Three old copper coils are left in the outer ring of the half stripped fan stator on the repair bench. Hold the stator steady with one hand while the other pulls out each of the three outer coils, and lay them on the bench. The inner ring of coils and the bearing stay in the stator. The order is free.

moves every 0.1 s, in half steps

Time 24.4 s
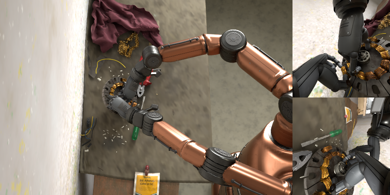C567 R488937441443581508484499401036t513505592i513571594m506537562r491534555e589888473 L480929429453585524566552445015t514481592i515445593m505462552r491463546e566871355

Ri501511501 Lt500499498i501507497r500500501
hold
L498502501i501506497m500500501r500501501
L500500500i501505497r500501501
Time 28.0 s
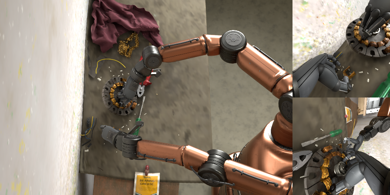C567 R488937441443581509484499401036t513505592i512572593m506537562r491534555e590889472 L482945409510594533592504460024t514486590i513435591m505463561r491466554e567884356

Rm500499501 L506472506489526519500
L508474504486528522500m500500501r500500501
Ri501511501 L512478504486528522500
L519482507487528523500
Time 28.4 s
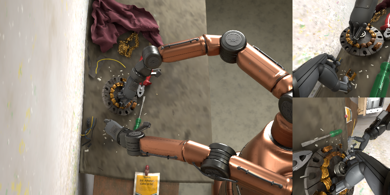C567 R488937441443581509484499401036t513505592i512572593m506536562r491534555e590889472 L484939409500598522580513442024t514486590i513435591m505463562r491466555e568870357

Rm499500502 L523486509488528522500
L531490511487528520500
L537494512486528522500
L543498515486528522500
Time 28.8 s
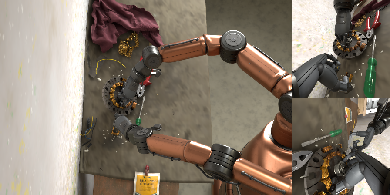C567 R488937441443581509484499401036t513505592i512572593m505536562r491534555e590889473 L492936411487598514564519425024t514486590i513435591m505463562r491466555e568858353

L547504517487530520500
L548508521487530520500
Rm500501502 L549510523487528523500
L545512525488528522500
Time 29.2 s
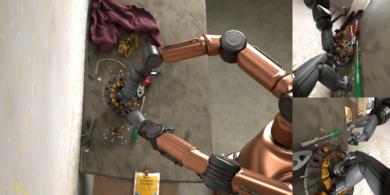C567 R488937441443581509484499401036t513505592i512572594m505536562r491534555e590889473 L502937416473596509543520412024t514486590i513435591m505463562r491466555e566854344

L538512525489528519500
Rm501501502 L522510519492518513500
hold
L498504501
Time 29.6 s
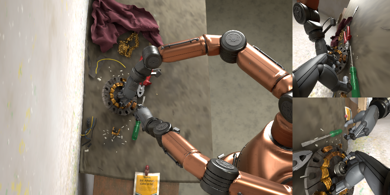C567 R488937441443581509484499401036t513506592i512572594m506536562r491534555e590889473 L506938419466594508532519407024t514486590i513435591m505463562r491466555e565856340

Ri501511502
L498504504500502500500
L508506516496512508500
Rt502491500 L520510527489522517500
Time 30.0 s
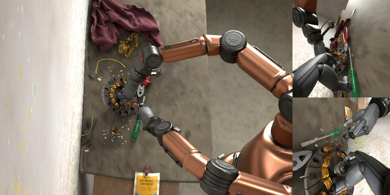C567 R488937441443581509484499401036t513506592i513572594m506537562r491534555e590889473 L508938420462592508526518405024t514486590i513435591m505463562r491466555e565856340

L519512533488526522500
Rm499500502 L512510536488528522500
Ri501510501 L500508536487528523500
L493504536487528523500
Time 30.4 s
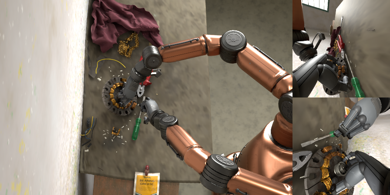C567 R488937441443581509484499401036t513506592i513572594m505537563r491534555e590889473 L510939428448585508503511401024t514486590i513435591m505463562r491466555e565859345

L489506534487528520500
Rm500500501 L482506531487528520500
Rt503491500 L480506528488528522500
Rt502491500 L478508524488528522500
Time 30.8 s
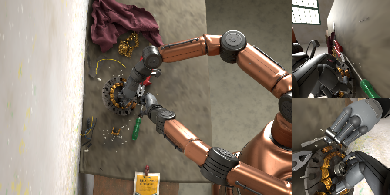C567 R488937441443581509484499401036t513506592i513572594m505536563r491534555e590889473 L507940434437577513481501402024t514486590i513435591m505463562r491466555e567862352

Rt503491499i501510500 L476512518489526519500
Rt502491499 L479512516489522517500
L487510509495514511500
Rt502491500
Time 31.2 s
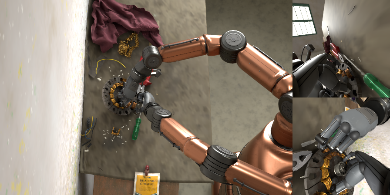C567 R488937441443581509484499401036t513505592i513572594m505536562r491534555e590889473 L504941437432571517468492405024t514486590i513435591m505463562r491466555e567867355

Rt503491500i501509501 L496504501500500500500
hold
Rt502492500
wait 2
L494504502
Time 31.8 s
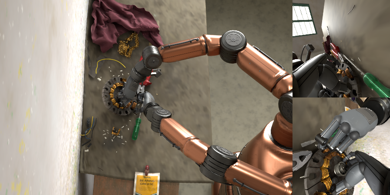C567 R488937441443581509484499401036t513505592i513572594m505536562r491534555e590889473 L503941437431571517468492405024t514486590i513435591m505463562r491466555e567867355

L492506503
hold
hold
L493514500
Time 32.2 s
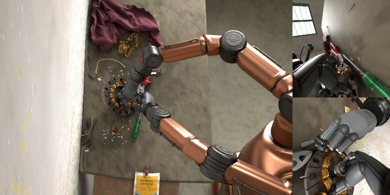C567 R488937441443581509484499401036t513505592i513572594m505536562r491534555e590889473 L503941437431571517468492405024t514486590i513435591m505463562r491466555e567868355

L487524499502498499500
L486526500
L485520503501500502500
L488518503
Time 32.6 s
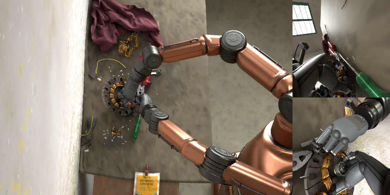C567 R488937441443581509484499401036t513505592i513572594m505536562r491534555e590889473 L501945437431570517469493405024t514486590i513435591m505463562r491466555e567873356

L488516503
hold
Ri501508501 Li500500501
Lt500496501i500504501
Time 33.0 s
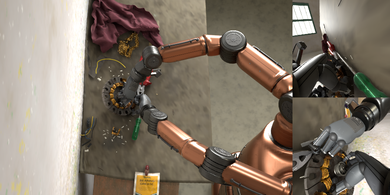C567 R488937441443581509484499401036t513505592i513572594m505536562r491534555e590889472 L500947437431570518469493405023t513486590i513435591m505463562r491466555e567875356

Rm501500501
Li500504501
Lt500502500i501505500
hold
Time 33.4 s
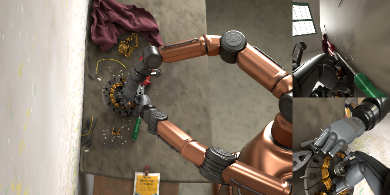C567 R488937441443581509484499401036t513505592i513572594m506536562r491534555e590889472 L500946437431570518469493405020t513485590i514440591m505463562r491466555e567875356

Li501505500
Li500504501
Li500504501
Li500504501
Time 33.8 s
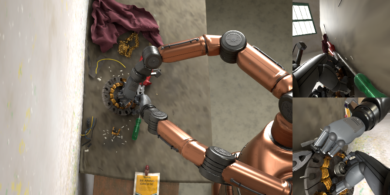C567 R488937441443581509484499401036t513505592i513572594m506536562r491534555e590889472 L500947437431570518469493405019t513486590i515445591m505463562r491466555e567875357

Li500504501
Rm499500502 Li500504501
Lt500497500i500503499
Lt500495500m500500499r500500499
Lt501494499i501504498m500500498r500500498
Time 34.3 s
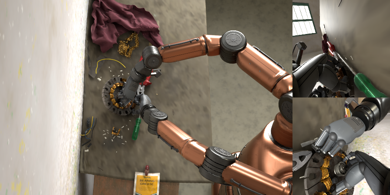C567 R488937441443581509484500401036t512505592i513572594m505536562r491534555e590889472 L500946437431570518469493405017t513484591i515446591m505463562r491466555e567875356

Li501507498m500500497
Lt500495499i501508497r500500498
Lt500495498i501509496m500500498r500499498
hold
Rt503491500 Lt500494497i502511495m500500498r500499498
Rt502492500
Lt500493497i502512495
hold
Lt501492497i503514494m500500499
Lt501491496i503514493r500500499
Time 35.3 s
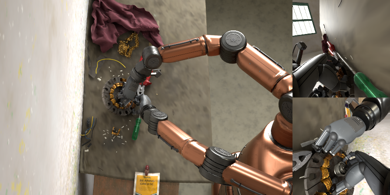C567 R488937441443581509484500401036t512505592i513572594m505536562r491534555e589889472 L500946437431570517469493405016t514483591i515445592m505463557r491465551e567875356

hold
Ri501507501m500501501 Lt500489495i502515492
Ri501507500
Lt500488495i502517491m500500499r500500499
hold
Lt500487494i502518490
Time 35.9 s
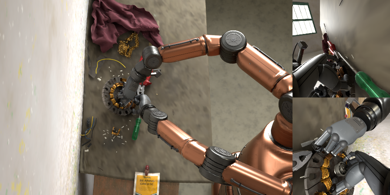C567 R488937441443581509484500401036t512505592i513572593m505537562r491534555e589889472 L500946437431570517469493405016t516483592i519444593m505463556r491465549e567875356

Rm500500502
Lt498485493i500519489m500499499r500499499
hold
Lt501484493i504519489
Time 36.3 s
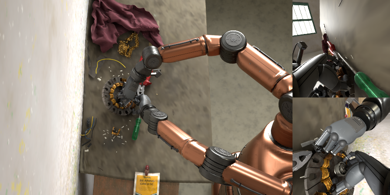C567 R488937441443581509484500401036t512505592i513572593m505537562r491534555e589889472 L500946437431570517469493405016t515482592i516445592m505462555r491464548e567875356

Ri502507501
Lt500483492i503520488m500500499
Ri501507501
Lt501482492i504521488m500500499r500500499
L494508502
L498502501
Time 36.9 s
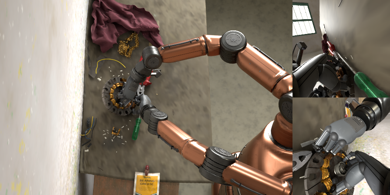C567 R487937441443581509484500401036t512505592i513572593m505537562r491534555e589889472 L500946437431570517469493405016t514482592i515445592m505462554r491464548e567874356

Rm499500502 L501500502t501481491i504522486m500500499
Ri501507502 L501500502
L501498502
Rm500499502 L501496502
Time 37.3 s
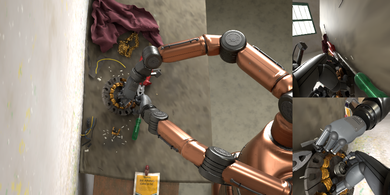C567 R488937441443581509484499401036t512505592i513572594m504537562r491534555e590889473 L500946437431570517469493405016t514482593i514445593m505462553r491464547e567874356

L501494502
Rt502492500 Lt501488495i502513494
Ri502507501 L497500499i501510497
Rt502492500 L498502501t500505504i499497506m500501510r500502508
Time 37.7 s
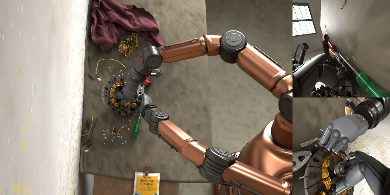C567 R487937441443581509484499401036t513505592i512571594m505536563r491534555e590889473 L501945437431570518469493405000t515468587i517460587m505462553r491464547e567872355

Rm501501501 Lt500503503i499498504
Lt500500502
R497504502500500500500i502507500 Lt500497501
Lt500495500
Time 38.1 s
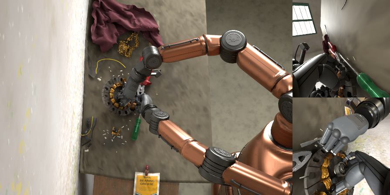C567 R488937441443581509484499401037t513505592i512572594m505536563r491534555e590889473 L501945437431570518469493405000t515470590i516458591m505464562r491466555e567872355

Lt499495501
Rt502493499m500500499 Lt499495500
hold
Lt500497498i501504498
Rt502494499i500506500 L501494502t499500498i500500499
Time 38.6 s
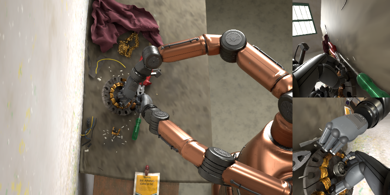C567 R487936441442581509484499401039t514503593i513572594m506537563r491534555e590889473 L501945437431570518469493405000t516467591i516458591m505463563r491466555e566872355

L509484499t498508500i498489501
L512484499t498516501i497480501
L506492498t498517501i497480501
Lt499512500
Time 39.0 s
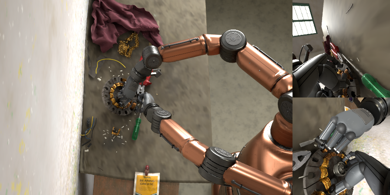C567 R487936441442581509484499401039t514503593i513572594m506537563r491534555e590889473 L503942437431570518469493405015t514480591i514441592m505463563r491466555e566868354

Ri499505500
Li500498499
hold
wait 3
L500498500
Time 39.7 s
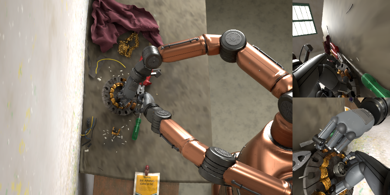C567 R487937441442581508484499401039t514503592i513572594m506537563r491534555e590889473 L503942437431570518469493405023t513485591i513435591m505463563r491466555e566868354

hold
L500500500
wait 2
R497508502
R495512503
R492518503
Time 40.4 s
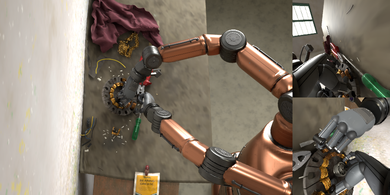C567 R487937441442581508484499401039t514502592i513572594m506537563r491534555e590889473 L503942436431570518469493405023t513485591i513435591m505463563r491466555e566868353

R492522503
R491524504i500505501
R492524506
R492526506
hold
L497502502
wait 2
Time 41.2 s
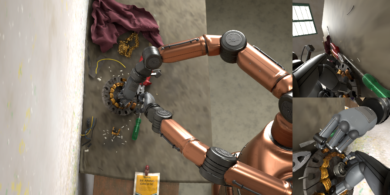C567 R487937441442581508484499401039t513502592i512571593m506537563r491534555e590889473 L504941436431570518469493405023t513485591i513435591m505463563r491466555e566868354

Ri500506502 L487514502497502499500
R490526507t503495500 L479522502496504498500
Ri501506502 L481524503
R489528505 L483520504499502498500
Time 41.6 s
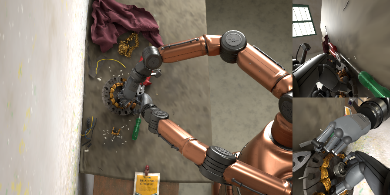C567 R487937441442581508484499401039t513502592i512571593m506537563r491534555e590889473 L501944437432571518467492406023t513485591i513435591m505463563r491466555e567872356

L488518503
L488514503
R490528507i501507502
L494506502500500500500
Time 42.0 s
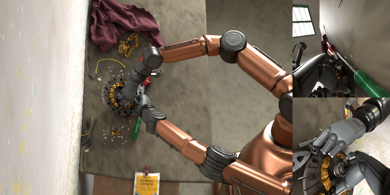C567 R487937441442581509484499401039t513502592i512571594m506537563r491534555e590889472 L500946437432571518467492406023t513485590i513435591m505463563r491466555e567875357

Lt500501500
Rt503495500 Lt501495500i501504501
hold
Ri501507502 Li500505501
Lt500502500i500505500
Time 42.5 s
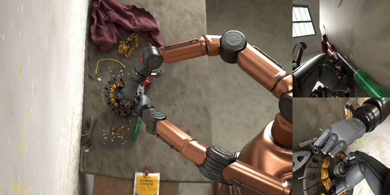C567 R487937441442581508484499401039t513502592i513571594m506537563r491534555e590889472 L500946437432571518467492406020t514484591i514438591m505463563r491466555e567875357

Li500505500
Li501505500
Li501505501
hold
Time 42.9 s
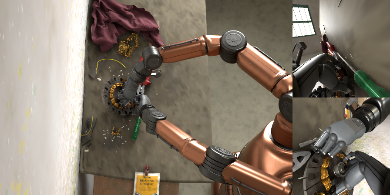C567 R487937441442581508484499401039t513502592i512571594m506537563r491534555e590889472 L500946437432571518467492406018t514485590i515445591m505463563r491466555e567875357

Li500504501
Ri501507501 Li500505500
Lt500498500i500501500
Lt500495499i501503498m500500498r500500499
Lm500500497r500500497
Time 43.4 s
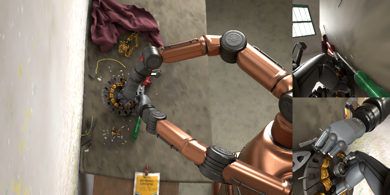C567 R487937441442581508484499401039t513502592i513571594m506537563r491534555e590889472 L500946437432571518467492406016t514484591i515447591m505463562r491466555e567875357

Lt500496499i501505498
Ri501508501 Lm500500497
Lt500497499i501507498m500500497r500500498
Lt500496499r500500498
L494506502t500495498i501508497m500500497r500500498
